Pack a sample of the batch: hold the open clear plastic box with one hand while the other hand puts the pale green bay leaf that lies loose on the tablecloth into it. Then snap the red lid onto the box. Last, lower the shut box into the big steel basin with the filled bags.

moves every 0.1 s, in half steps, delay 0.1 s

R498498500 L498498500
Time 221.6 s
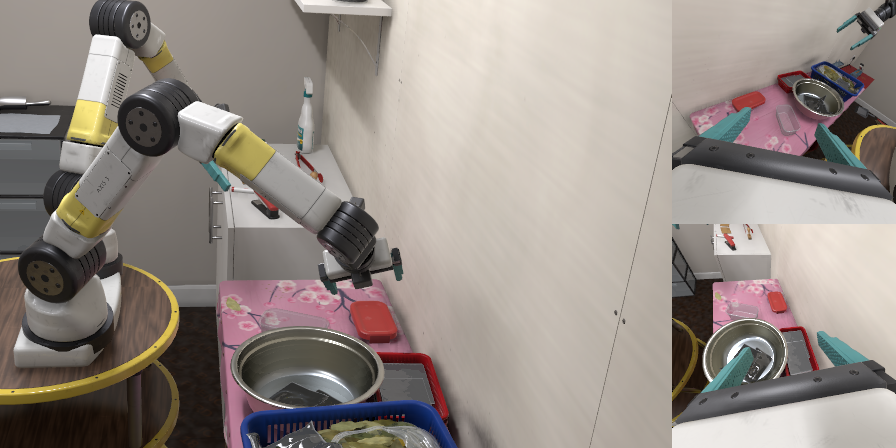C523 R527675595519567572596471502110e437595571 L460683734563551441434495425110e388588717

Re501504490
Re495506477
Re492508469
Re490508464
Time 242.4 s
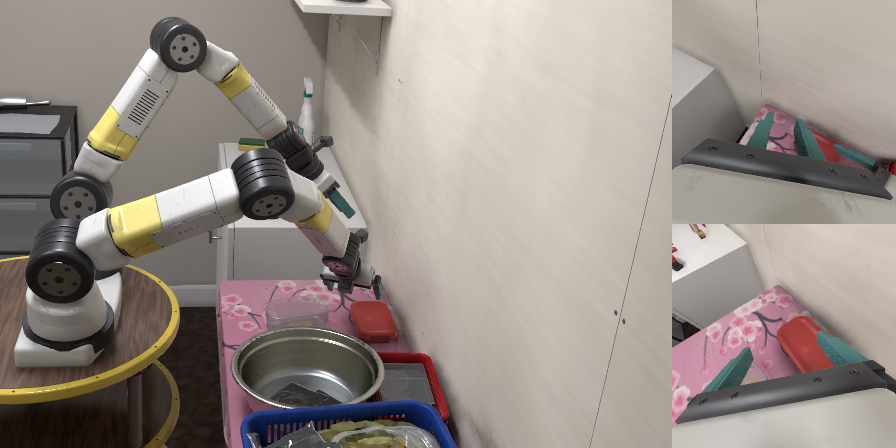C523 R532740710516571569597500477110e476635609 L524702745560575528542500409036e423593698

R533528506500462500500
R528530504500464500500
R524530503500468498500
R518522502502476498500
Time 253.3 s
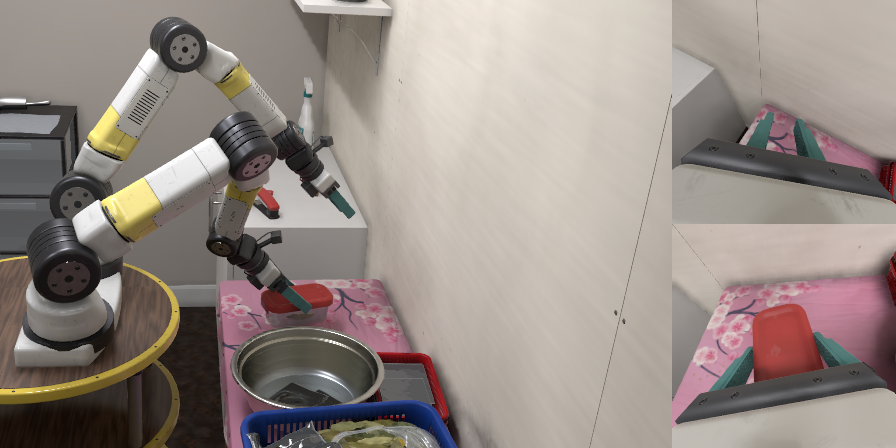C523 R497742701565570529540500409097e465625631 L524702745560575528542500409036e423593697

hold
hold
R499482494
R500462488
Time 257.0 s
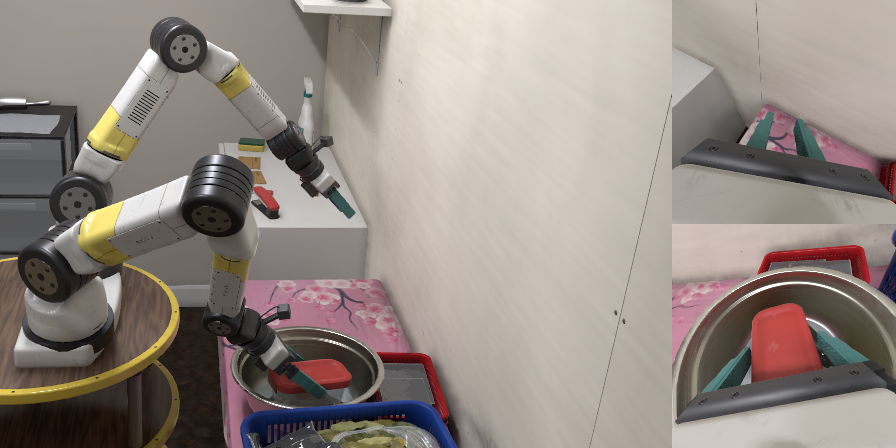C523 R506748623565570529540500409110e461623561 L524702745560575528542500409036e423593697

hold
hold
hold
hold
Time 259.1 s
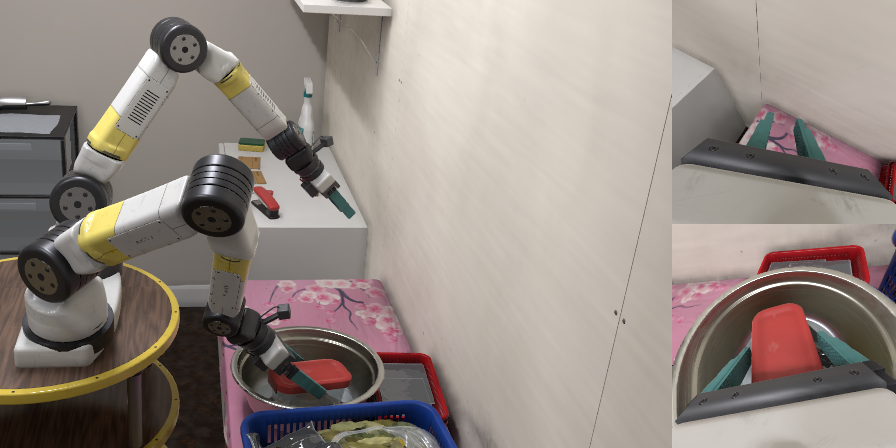C523 R506748623565570529540500409110e461623561 L524702745560575528542500409036e423593697

hold
hold
hold
hold
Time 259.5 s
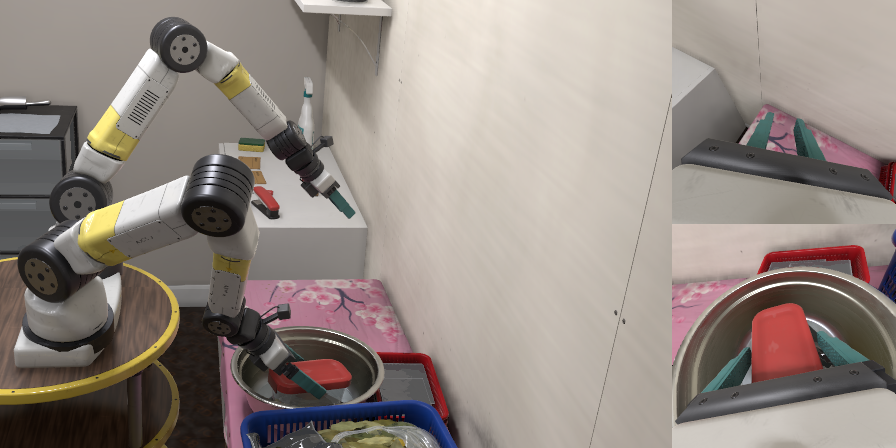C523 R506748623565570529540500409110e461623561 L524702745560575528542500409036e423593697

hold
hold
hold
hold
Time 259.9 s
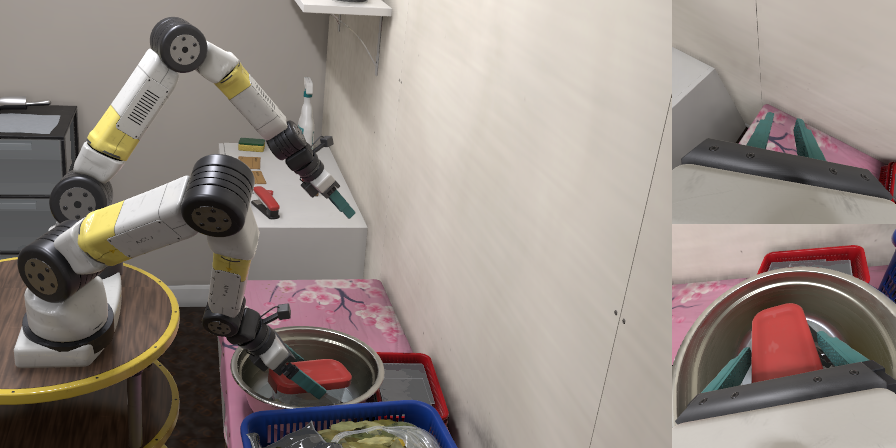C523 R506748623565570529540500409110e461623561 L524702745560575528542500409036e423593697

hold
hold
hold
hold
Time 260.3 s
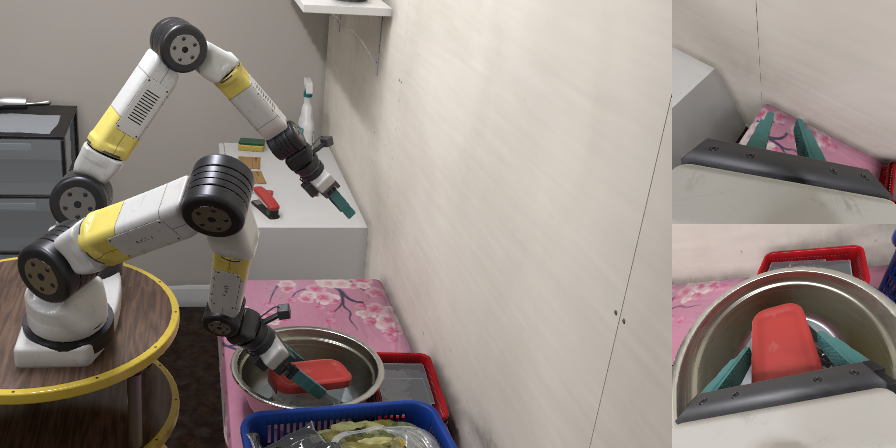C523 R506748623565570529540500409110e461623561 L524702745560575528542500409036e423593697

hold
hold
hold
hold
hold
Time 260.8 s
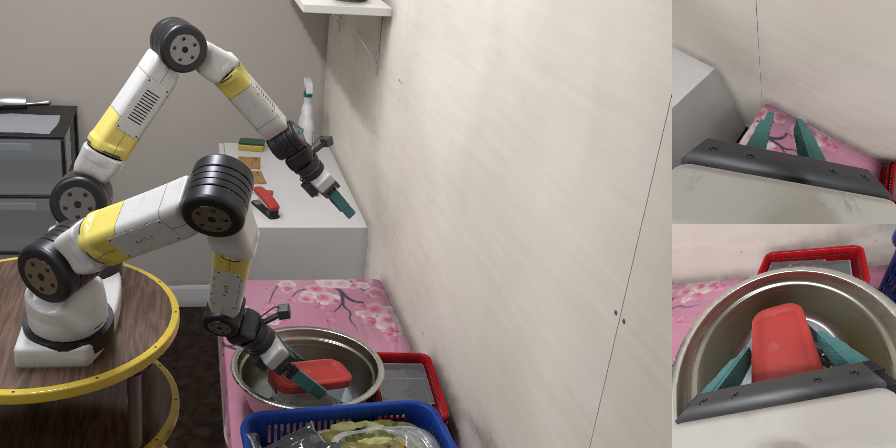C523 R506748623565570529540500409110e461623561 L524702745560575528542500409036e423593697

hold
R498498500
R498490500
R498480500
R498464498
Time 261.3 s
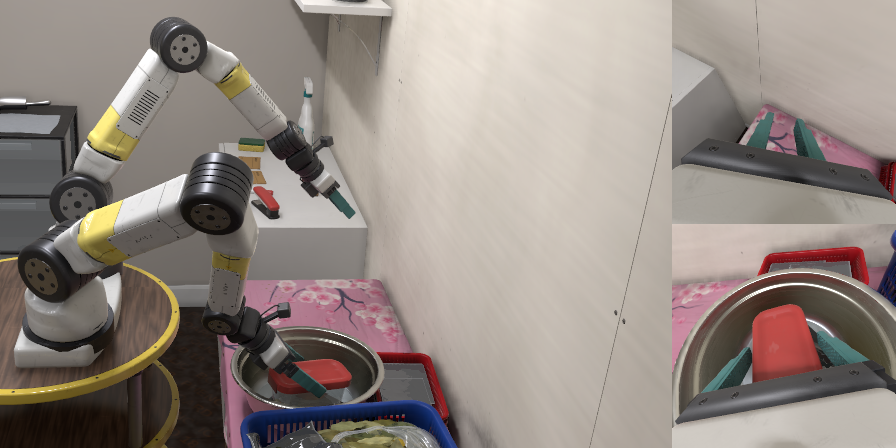C523 R506747623565570529540500408110e461623561 L524702745560575528542500409036e423593697

R500450498
R503438492
R504428486
R507420479
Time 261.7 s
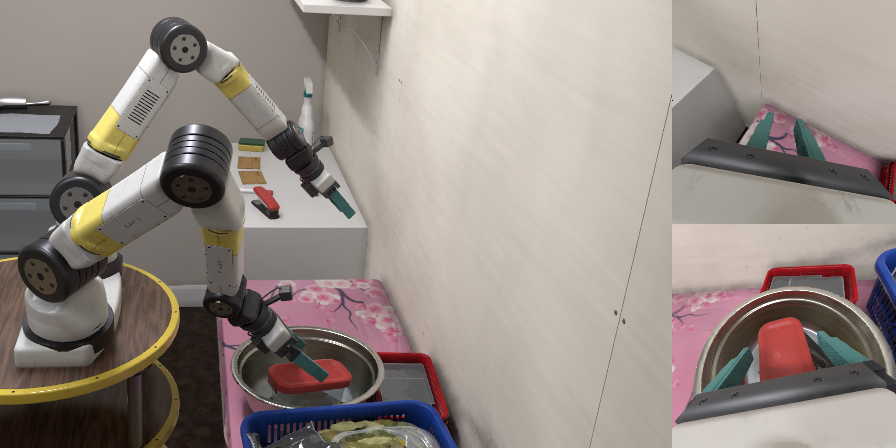C523 R506735622565570529540500408110e453612562 L524702745560575528542500409036e423593697

R511414475
R514412474
R512412473
R512416473
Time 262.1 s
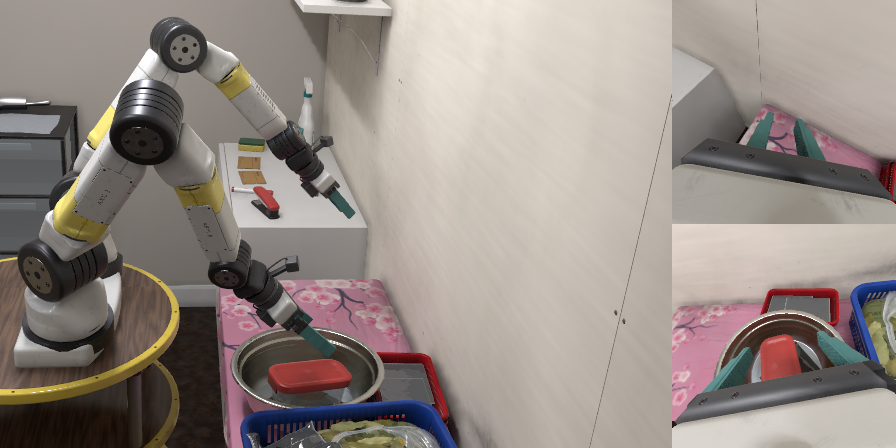C523 R509717616565570529540500408110e433596564 L524702745560575528542500409036e423593697

R509424475
R507442481
R504462488
R503480494
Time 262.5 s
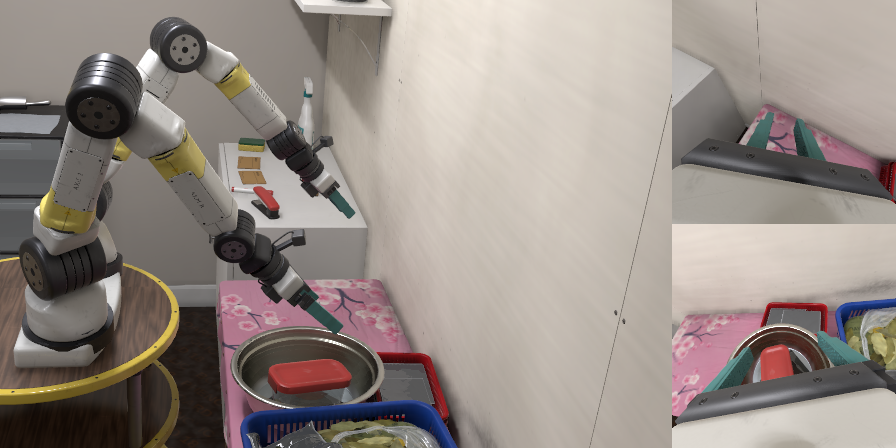C523 R511702612565571528540500408110e416587566 L524702745560575528542500409036e423593697

hold
hold
hold
hold
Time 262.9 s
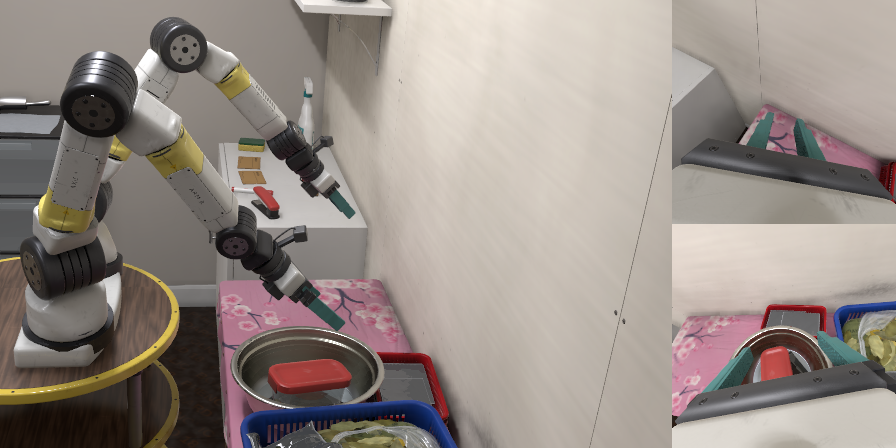C523 R511701611565570529540500408110e415587566 L524702745560575528542500409036e423593697

hold
R496498499
hold
R496498499
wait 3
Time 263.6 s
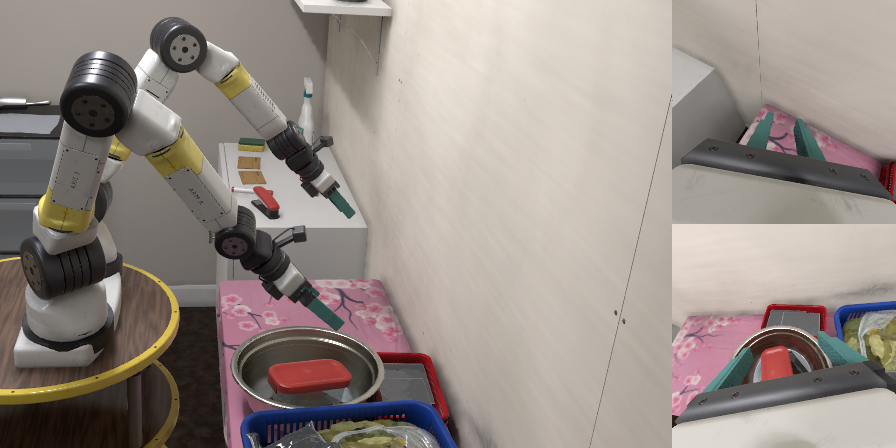C523 R511701611565570529540500409110e414587566 L524702745560575528542500409036e423593697

hold
hold
hold
hold
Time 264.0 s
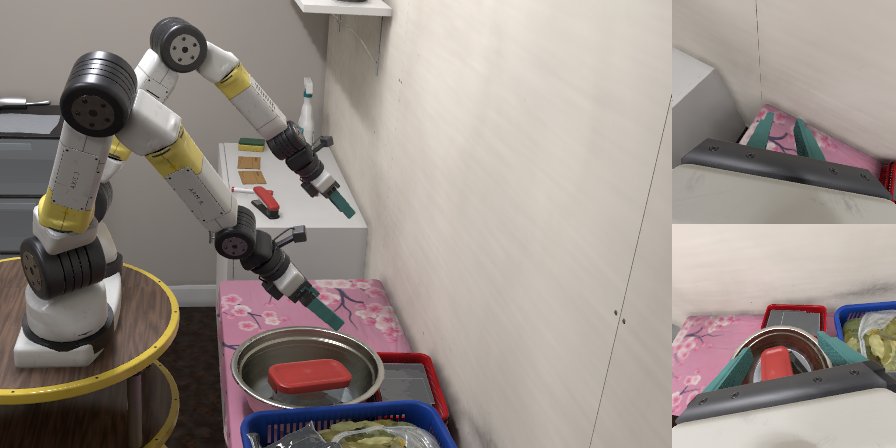C523 R511701611565570529540500408110e414587566 L524702745560575528542500409036e423593697

hold
hold
hold
hold
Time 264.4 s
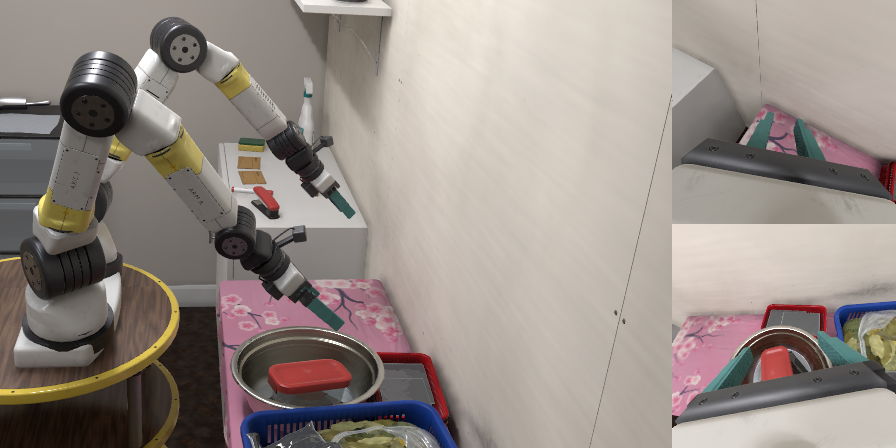C523 R511701611565570529540500408110e414587566 L524702745560575528542500409036e423593697

hold
hold
hold
hold
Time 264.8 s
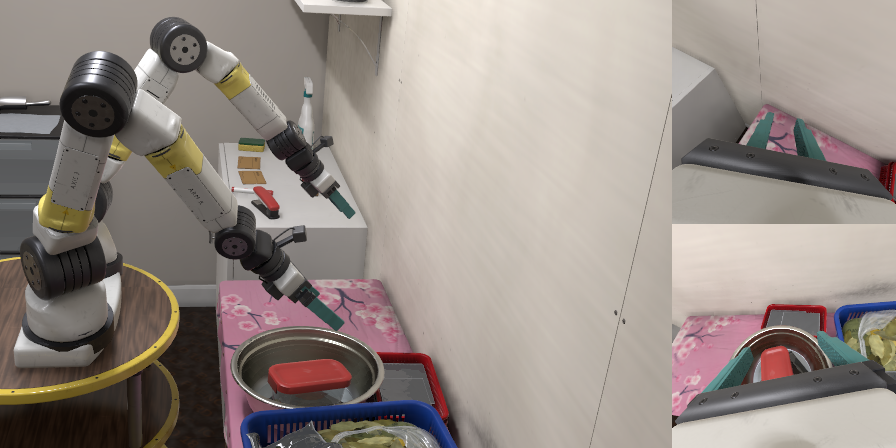C523 R511701611565570529540500409110e414587566 L524702745560575528542500409036e423593697

hold
hold
hold
hold
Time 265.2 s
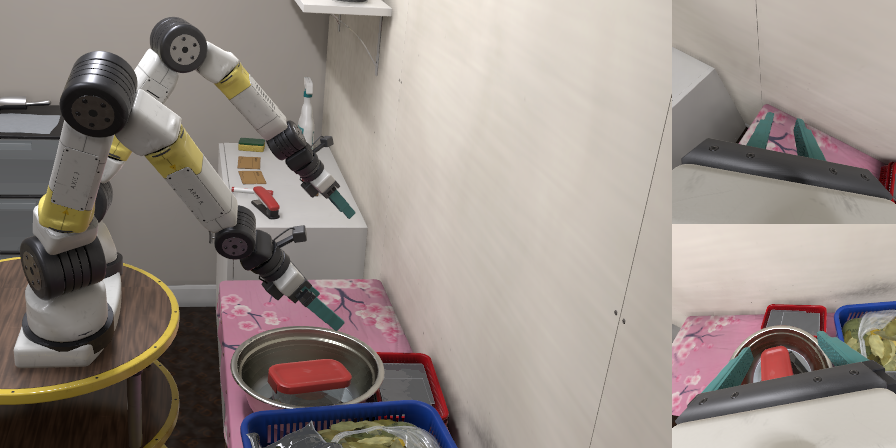C523 R511701611565570529540500408110e414587566 L524702745560575528542500409036e423593697

hold
hold
hold
hold
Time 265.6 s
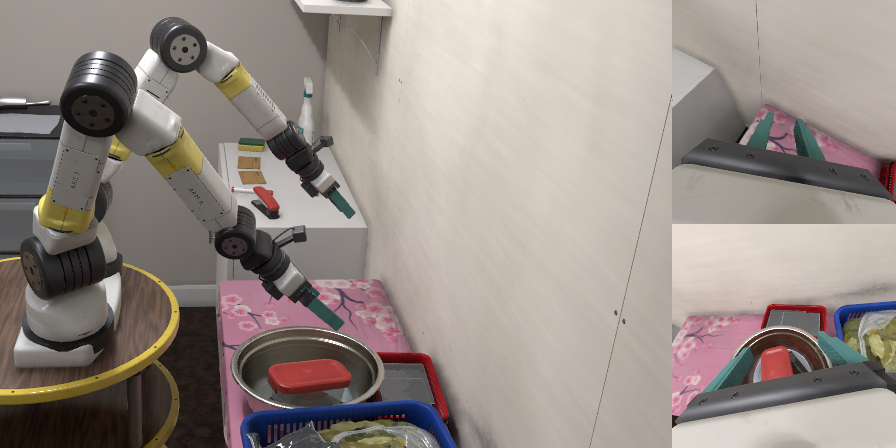C523 R511701611565570529540500408110e414587566 L524702745560575528542500409036e423593697

hold
hold
hold
hold
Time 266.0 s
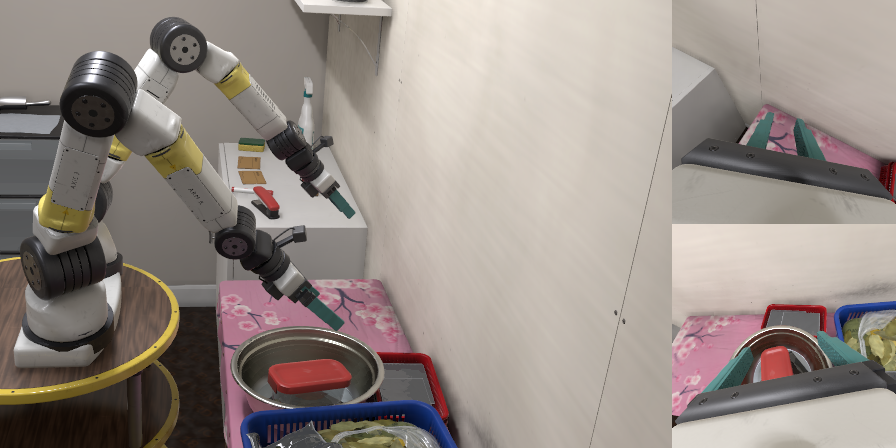C523 R511701611565570529540500409110e414587566 L524702745560575528542500409036e423593697

hold
hold
hold
hold
hold
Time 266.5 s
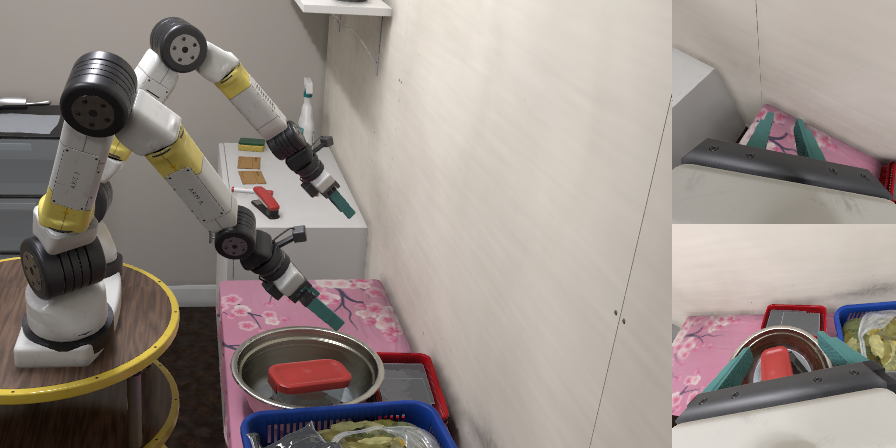C523 R511701611565570529540500409110e414587566 L524702745560575528542500409036e423593697

hold
hold
hold
hold
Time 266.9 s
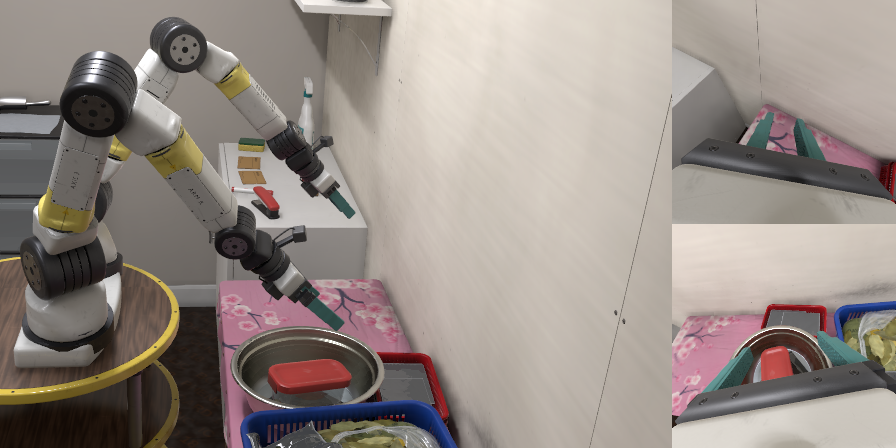C523 R511701611565570529540500408110e414587566 L524702745560575528542500409036e423593697

hold
hold
hold
hold
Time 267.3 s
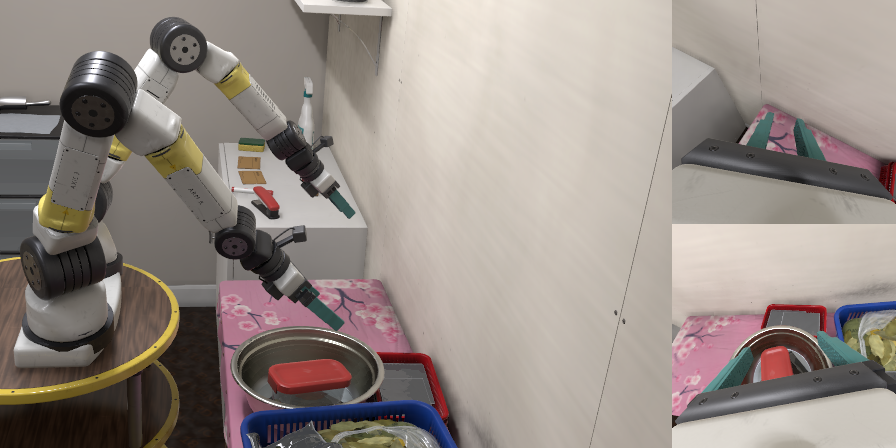C523 R511701611565570529540500409110e414587566 L524702745560575528542500409036e423593697

hold
hold
hold
hold
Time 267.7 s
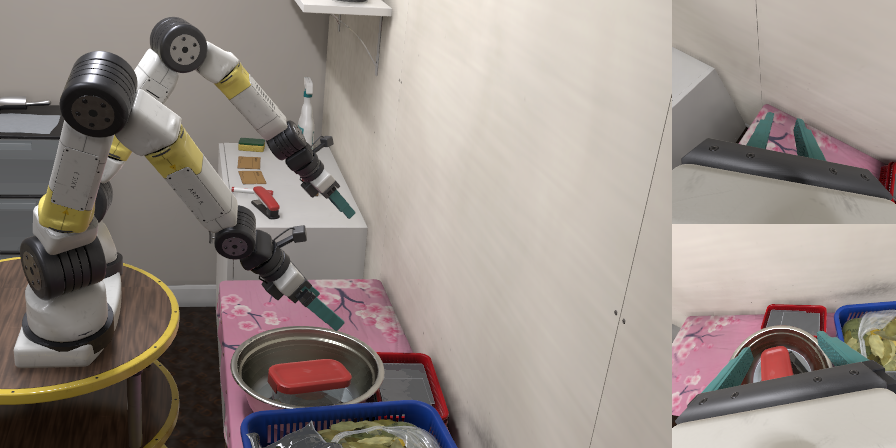C523 R511701611565570529540500408110e414587566 L524702745560575528542500409036e423593697

done
